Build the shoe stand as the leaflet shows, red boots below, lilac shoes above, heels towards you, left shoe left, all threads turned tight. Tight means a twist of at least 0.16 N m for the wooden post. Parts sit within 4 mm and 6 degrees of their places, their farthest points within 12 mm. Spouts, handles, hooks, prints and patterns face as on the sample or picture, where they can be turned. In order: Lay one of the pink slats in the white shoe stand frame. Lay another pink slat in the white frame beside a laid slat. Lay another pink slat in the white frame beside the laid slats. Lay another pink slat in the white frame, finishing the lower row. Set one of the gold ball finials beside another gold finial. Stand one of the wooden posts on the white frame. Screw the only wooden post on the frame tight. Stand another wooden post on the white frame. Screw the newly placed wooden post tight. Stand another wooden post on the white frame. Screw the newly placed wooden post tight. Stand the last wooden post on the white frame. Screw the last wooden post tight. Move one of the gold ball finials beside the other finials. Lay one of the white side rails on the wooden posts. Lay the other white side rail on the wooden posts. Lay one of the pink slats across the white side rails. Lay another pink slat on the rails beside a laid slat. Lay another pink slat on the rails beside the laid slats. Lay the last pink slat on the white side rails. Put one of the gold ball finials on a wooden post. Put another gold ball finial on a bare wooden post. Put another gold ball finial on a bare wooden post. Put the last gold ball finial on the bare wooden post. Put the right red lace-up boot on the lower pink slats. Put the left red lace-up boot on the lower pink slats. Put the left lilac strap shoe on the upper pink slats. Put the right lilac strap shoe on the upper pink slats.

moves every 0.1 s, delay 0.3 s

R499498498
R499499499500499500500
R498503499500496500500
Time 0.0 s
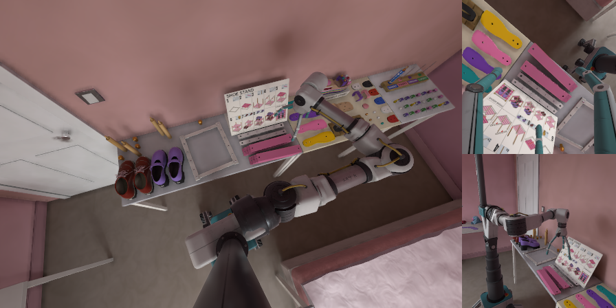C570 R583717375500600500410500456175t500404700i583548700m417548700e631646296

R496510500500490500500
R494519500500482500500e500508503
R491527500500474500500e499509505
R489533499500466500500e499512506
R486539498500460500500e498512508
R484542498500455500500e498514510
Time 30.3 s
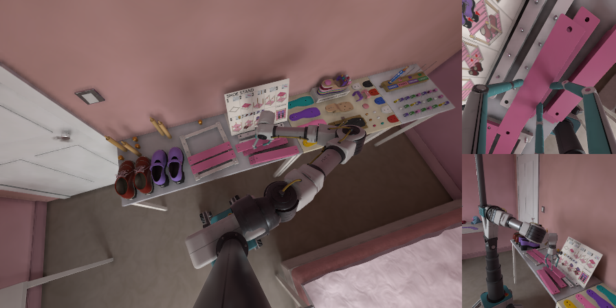C570 R544774371500600500532500405058t500456699i526517698m474517699e614664325

R429498498500498501500
R429498497500498501500
R430498497501498501500
R430498498501498500500e444510527
R429498498501498500500e441508525
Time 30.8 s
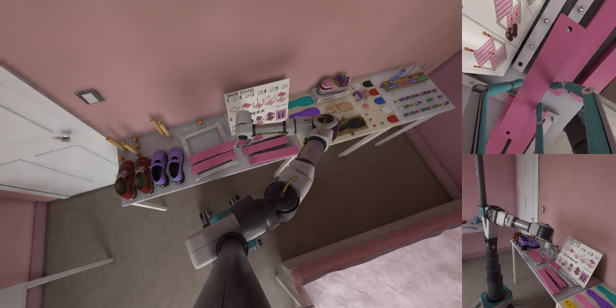C570 R512773370500600500535500406058t500456699i526517698m473517699e592671344

R429498498501497500500
R430498498
R432498498500498501500
R439499498500498501500
R450502498
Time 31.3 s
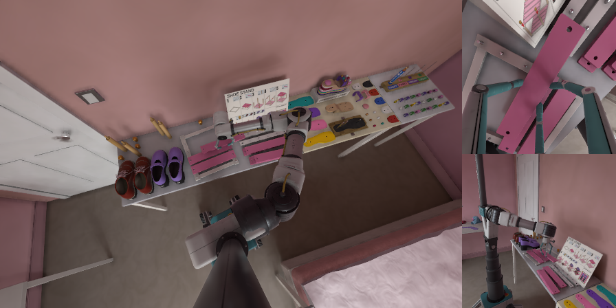C570 R484773370501600501538500408058t500456699i526517698m473517699e567675354

R467508498
R482512498
R493512499
R498509499
hold
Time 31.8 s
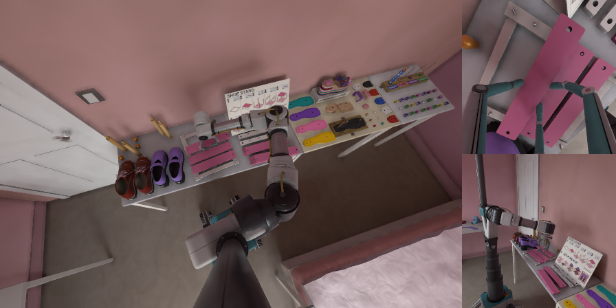C570 R464774370500600500540500408058t500456699i526517698m473517699e552678357

R500502499
hold
hold
hold
R499502498
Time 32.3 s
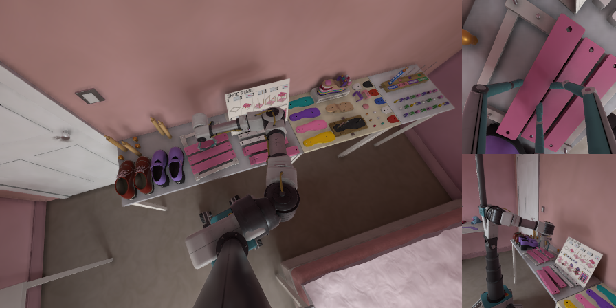C570 R462778370500600500540500408058t500456699i526517698m473517699e550681356

R499505498499500500500
R500507498
R500507499
R500507499
R500507499
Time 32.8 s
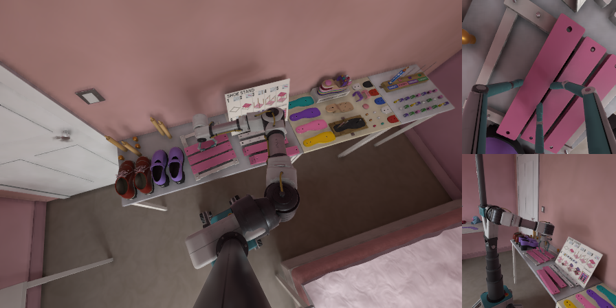C570 R462779370500600500540500408058t500456699i526517698m473517699e550681356

hold
hold
R500500498
hold
hold
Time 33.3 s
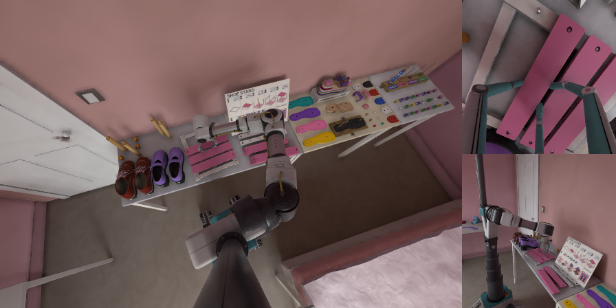C570 R462782370500600499540500408058t500456699i526517698m473517699e549683356

hold
R499499499t500517498i497493499m503492499
R499499500t500506500i500497500m500496500
Rt500499500i501500500m499500500
Rt500498500i502500500m498500500
Rt500498500i502500500m498500500
Rt500498500i503500500m497501500
Rt500495500i509503500m491503500
Ri516506501m484506501
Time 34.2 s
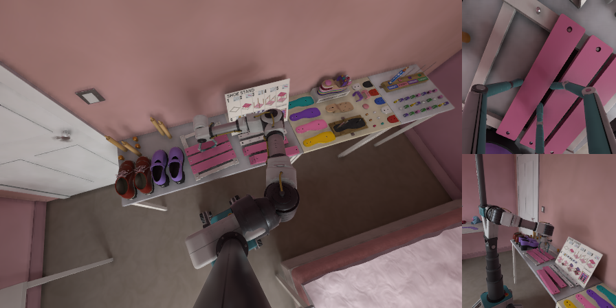C570 R462783370500600499540500408061t500453700i527518698m473518699e549683356

R499498499t500499500i517507501m482507501
Rt500502500i515507501m484507501
R500494498i512507500m487507500
R500486497t500502500i510507500m489507500e501491503
R501478497i508507500m491507500
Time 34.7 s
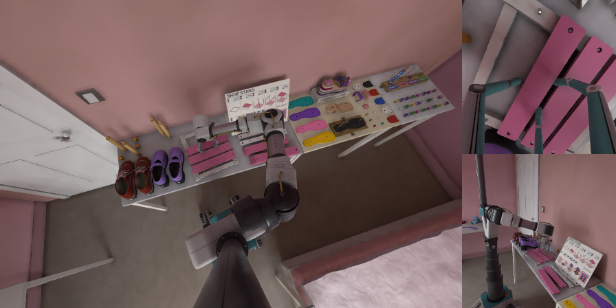C570 R462782370500600500540500408081t500450700i540521699m460521699e549683356

R504473496500501499500i504506500m496506500
R513475496500502499500i498502500m502501500
R527479495i493497500m507497500
R543484493500503500500i493496500m508496500
R556488490500503500500i495496500
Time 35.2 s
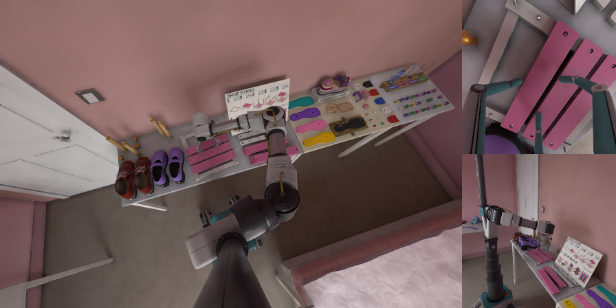C570 R463775369500600500539500408096t500451700i549529699m450529699e551678357

R564492489500503500500m503498500
R568495488m501499500
R569497488500502499500i499500500
R569497488500503499500e563487474
R569498488e563485470
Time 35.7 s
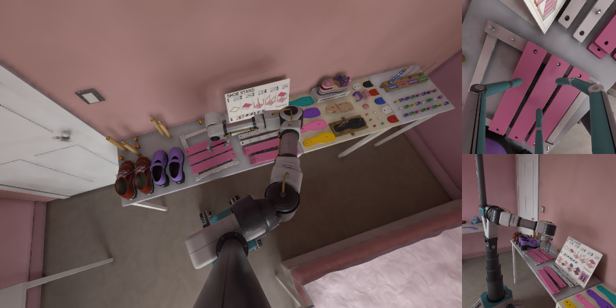C570 R485770367500600500536500407084t500452700i542524699m458524699e573675353

R569498488500503500500
R569498488500503500500
R569498487500503499500
R569498487500503499500
R569498487500503499500
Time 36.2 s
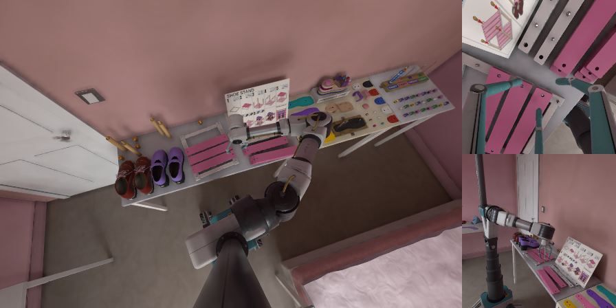C570 R513770363500600500532500405084t500452700i542524699m458524699e598670341

R569498488500503500500
R569498488500503500500
R569498488500503500500
R569498488500503499500
R568498488500503499500
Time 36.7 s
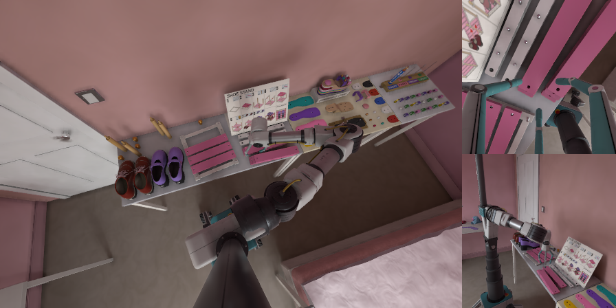C570 R541770358500600500528500404084t500452700i542524699m458524699e618663321

R566498489500503499500
R558501490e520484457
R546506492500502500500
R531511494
R516514496
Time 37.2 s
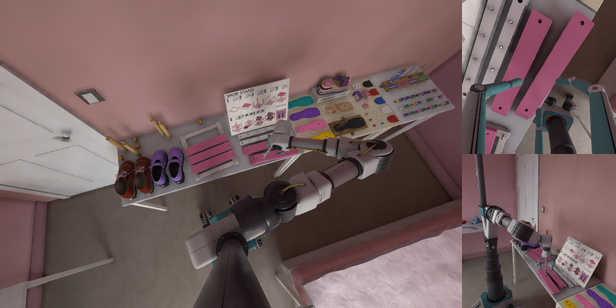C569 R566770355500600500525500403084t500452700i542524699m458524699e628655305

R506512498
R501507499
hold
hold
hold
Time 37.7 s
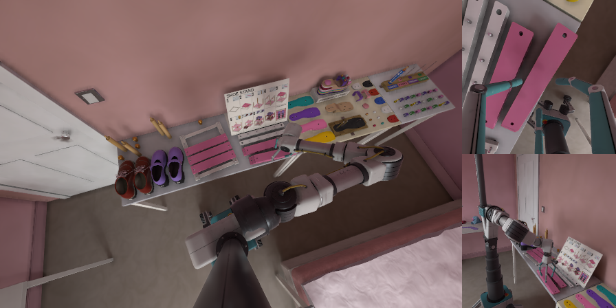C570 R577775353500600500523500403084t500452700i542524699m458524699e631653297

R499505498
R499510498
R499513499
R499512500
R499511500
R499509498
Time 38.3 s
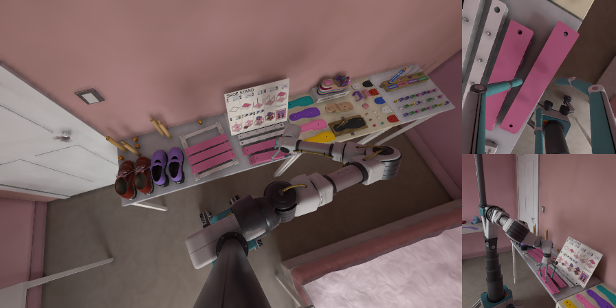C569 R577776353500600500523500403084t500452700i542524699m458524699e631653298

R500506498
hold
hold
hold
R499499499t500503500i498499500m502499500
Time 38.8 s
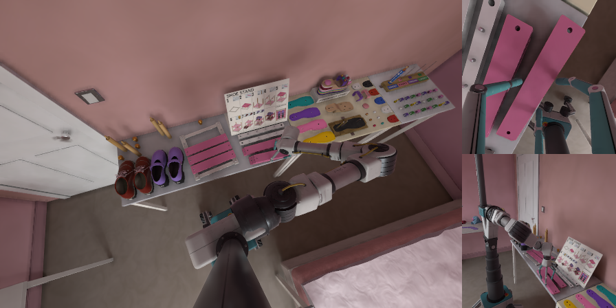C570 R577781353500600500523500403084t500452700i542524699m458524699e630655301

Rt500508500i493496500m507496500
Rt500502500i498499500m502499500
Rt500507499i491495499m509495499
Rt500512498i485491497m515491497
Rt500519496i478487495m522487495
Ri484488497m516488497
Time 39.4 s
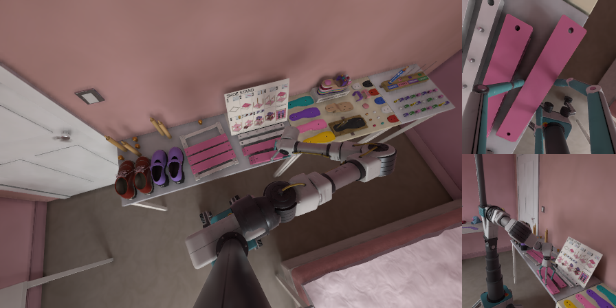C569 R577782353500600500523500403073t500456699i537522699m463522699e630655301

Rt500523496i489486497m511486497
Rt500520497i495485498m505486498
Rt500518498i498485499m502486499
Rt500516498i501487499m499487499
Rt500515498i502488499m497489499
Rt500515498i503489500m496490500
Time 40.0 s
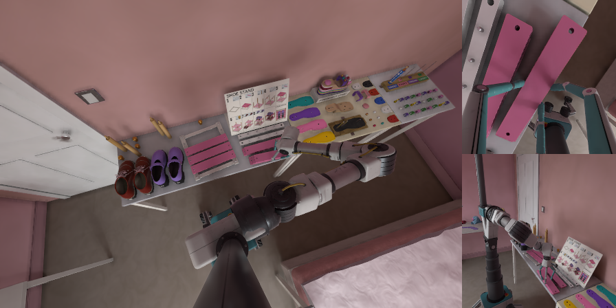C570 R576782353500600500523500403056t500458699i524520698m476519698e630655301

R498495499t500516498m497489500
R495489498t500518497i501486499m499487499
R485485497500499500500t500519497i500486498
R470485495t500518498i501488499m498488499
R453485494500498500500t500517498m498489499
R440486494500498500500i502489499
